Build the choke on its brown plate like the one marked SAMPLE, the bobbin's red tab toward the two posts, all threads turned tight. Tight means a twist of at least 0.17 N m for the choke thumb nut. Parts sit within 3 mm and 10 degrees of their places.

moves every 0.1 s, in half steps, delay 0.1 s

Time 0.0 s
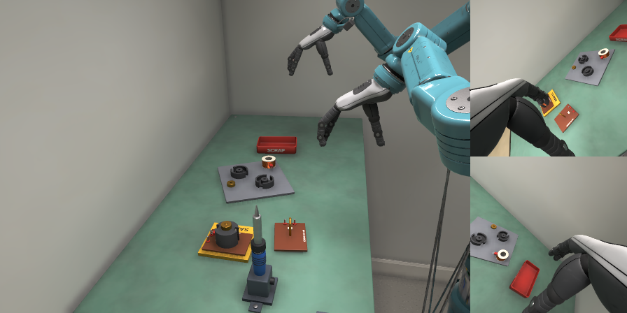C527 R556574541500600500403500525096t515488623i521606624m504606625e634571544 L560586435500600500597500475096t515512623i521394624m504394625e575549356

hold
B501500504
B504500514
B508500527
B512499539
B516499550
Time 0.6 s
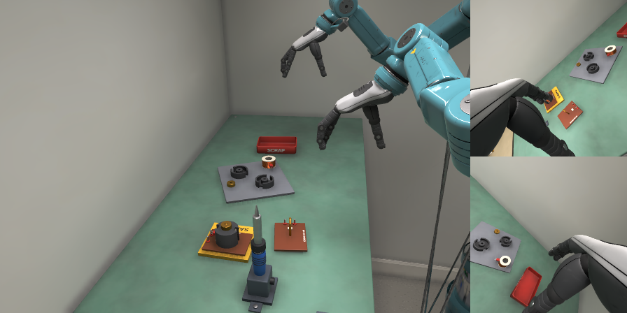C527 R548574535500600500402500519096t515488623i521606624m504606625e628571543 L559586429500600500598500481096t515512623i521394624m504394625e577549353

B519500560
B520500567
B521500571
B522500572
B522500571
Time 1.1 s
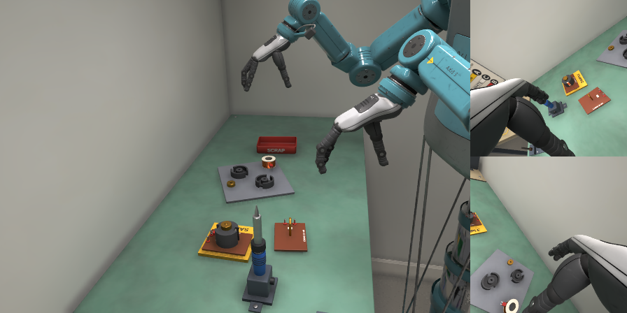C527 R517574506500600500400500494096t515488623i521606624m504606625e595571535 L554586406500600500600500506096t515512623i521394624m504394625e590549338

B521500568
B519500563
B516500554
B513500544
B510500532
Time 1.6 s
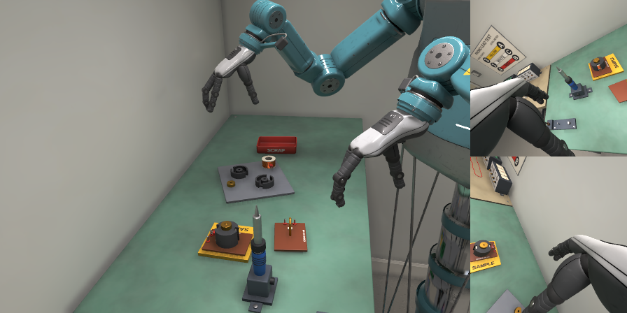C527 R495574471500600500405500470096t515488623i521606624m504606625e562571516 L555586383500600500595500530096t515512623i521394624m504394625e607549325

B506499520
hold
hold
hold
hold
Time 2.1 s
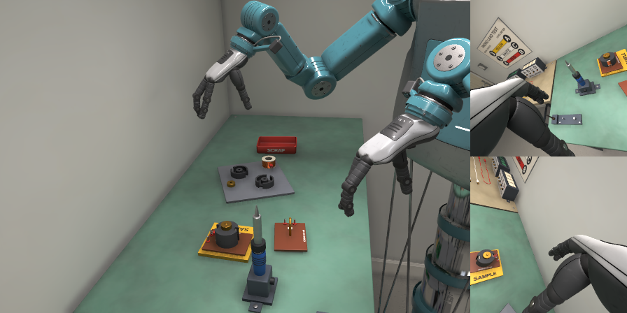C527 R492574464500600500406500466096t515488623i521606624m504606625e555571511 L556586378500600500594500534096t515512623i521394624m504394625e612549322

hold
hold
hold
hold
Re492480532
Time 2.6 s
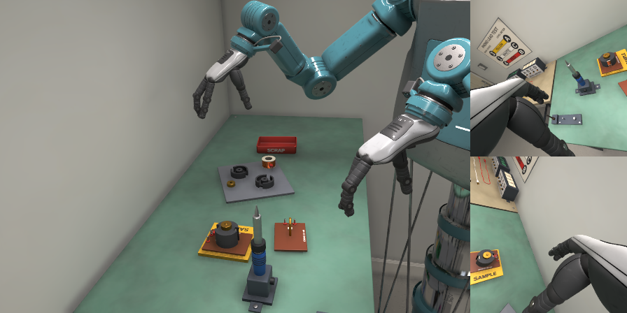C527 R492574464500600500406500466096t515488623i521606624m504606625e555571511 L556586378500600500594500534096t515512623i521394624m504394625e612549322

Re486460560
Re484450565
Re486446560
Re486442554
Re488440548
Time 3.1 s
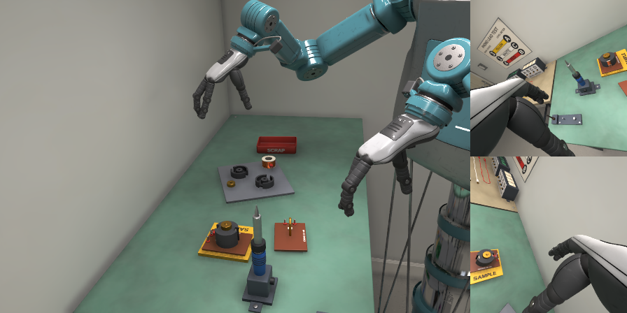C527 R492574464500600501406500466096t515488623i521606624m504606625e552561523 L556586378500600500594500534096t515512623i521394624m504394625e612549322

R500500500e489440541
Re491440536
Re491442530
Re491442525
Re493444520
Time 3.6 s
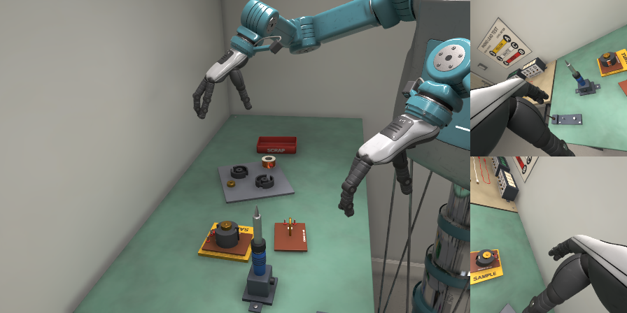C527 R492574463500600500406500466096t515488623i521606624m504606625e549545534 L556586378500600500594500535096t515512623i521394624m504394625e612549322

Re498460516
hold
hold
hold
R506512508t500501501i500499501m500498500
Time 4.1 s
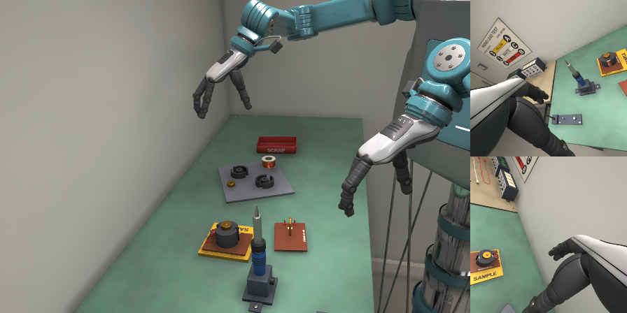C527 R492574464500600500406500466096t515488623i521606624m504606625e548537537 L556586378500600500594500535096t515512623i521394624m504394625e612549322

R514528518500504500500t500507501i500493501m500493500
R527554534500516500500t500511501i500488501m500488500
R537572547500528500500t500514501i500487501m500488500
R544584558500536500500t500506500i500495500m500490500
R546590559500542500500t500505500i500496500m500495500
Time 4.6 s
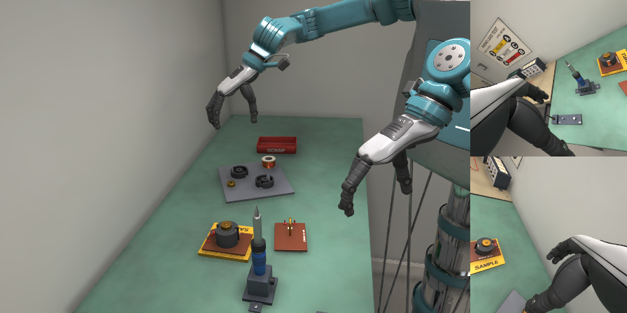C527 R498586472500600500402500480077t515501624i521592626m504594625e553540543 L556586378500600500594500534096t515512623i521394624m504394625e612549322

R546592559500544500500t500503500i500499500m500499500
R544592559500544500500t500510500i500494500m500498500e527516519
R544592559500542500500t500502500i500501500m500499500
R543592556500542500500t500499500i500499500
R536596544502538499500i500501500
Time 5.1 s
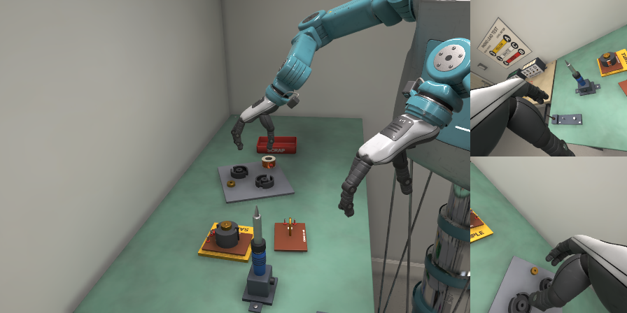C527 R511611488500600500402500519067t515508624i521589626m504590625e562545549 L556586378500600500594500535096t515512623i521394624m504394625e612549322

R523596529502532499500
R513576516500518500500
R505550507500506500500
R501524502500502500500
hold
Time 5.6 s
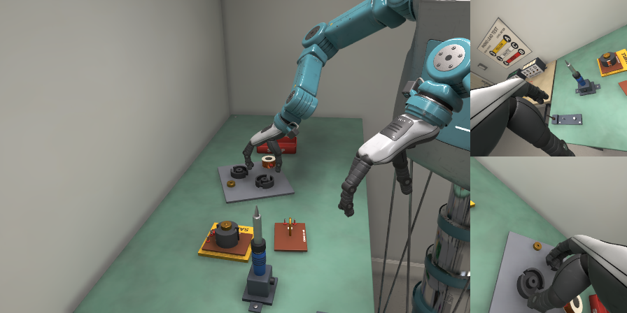C527 R515631494500600500407500538070t515505624i521589626m504590625e565554547 L556586378500600500594500535096t515512623i521394624m504394625e612549322

hold
hold
hold
R493500499
R484502498
R474506496
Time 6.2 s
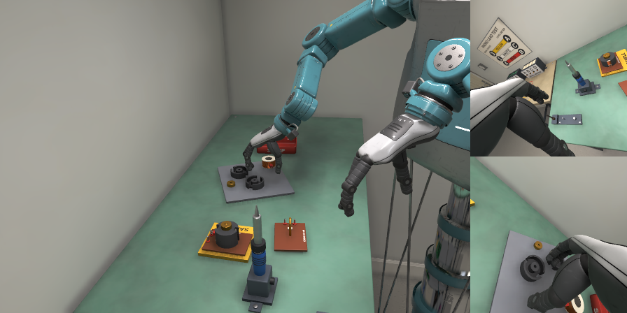C527 R515631493500600500407500538070t515505624i521589626m504590625e565554546 L556586378500600500594500535096t515512623i521394624m504394625e612549322

R468510496500502500500
R471508497e487504484
R480506498e489500489
R491510499
R497516499
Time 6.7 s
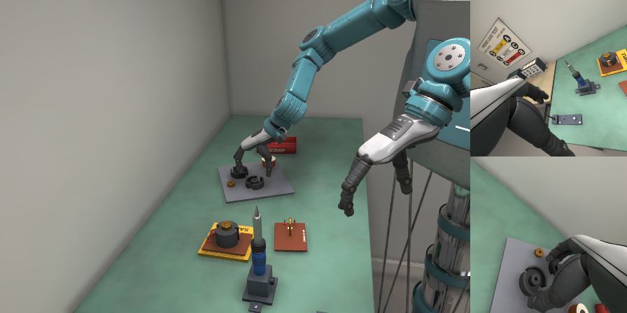C527 R508633493500600500408500539070t515505624i521589626m504590625e562556543 L556586378500600500594500534096t515512623i521394624m504394625e612548322

R500526500
R500534500
R500530500
R502522499
hold
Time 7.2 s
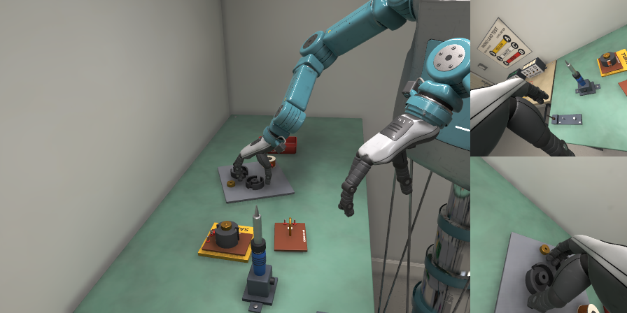C527 R507640492500600500408500539070t515505624i521589626m504590625e562559541 L556586378500600500594500535096t515512623i521394624m504394625e612549322

hold
R500500500
hold
Rt500503500i500498500m500497500
Rt500505500i500496500m500495500
Rm500495500
Rt500504500i500496500m500495500
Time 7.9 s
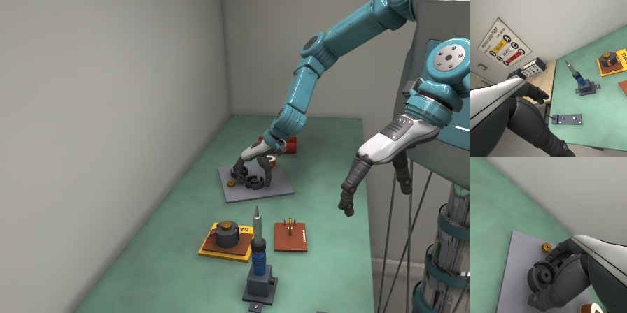C527 R508641493500600500408500539063t515508624i521587626m504586625e563560540 L556586378500600500594500535096t515512623i521394624m504394625e612549322

Rt500504500i500496500m500495500
Rt500504500i500496500m500495500
Rt500504500i500496500m500495500
Rt500504500i500495500m500495500
Rt500499500i500495500m500499500
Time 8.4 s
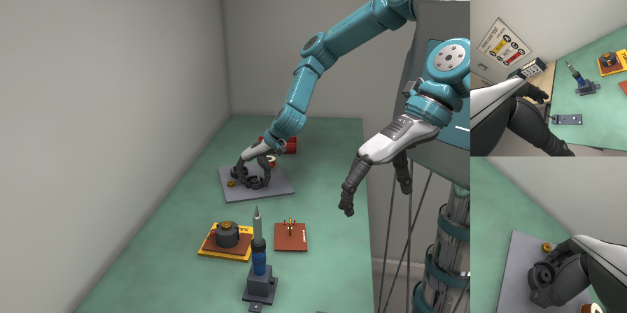C527 R508641493500600500408500539053t515512624i521581626m504580625e563560540 L556586378500600500594500535096t515512623i521394624m504394625e612549322

Ri500495500
Rt500507499i500497499m500498499
Rt501516498i500494499m500495499
R500498500t501522497i500490498m500493498
R500492500t501519498
R500478500t501519497i499487498m500492498
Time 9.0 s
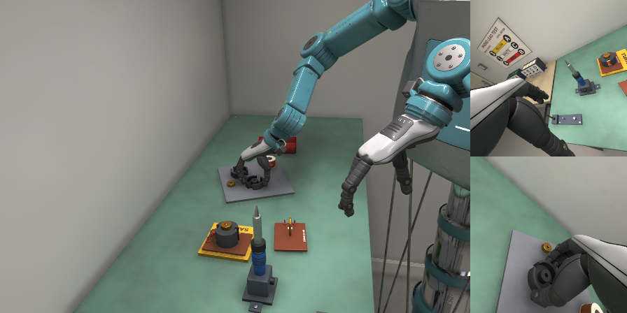C527 R508641493500600500408500539049t515514624i521578625m504578625e563560540 L556586378500600500594500535096t515512623i521394624m504394625e612549322

R499442498m500492499
R502410488
R513408458500492500500
R523426425500482500500e476490484
R532456400500476500500e472514460
